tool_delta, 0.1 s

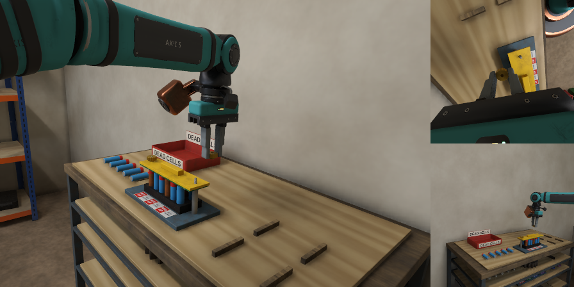R 2 212 704, 0 100 0, -80 -1 -59, 26. Base. Camera 377, 1 26 97, 100 -5 0

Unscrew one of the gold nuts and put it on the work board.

R496483500501500567492 B500500500
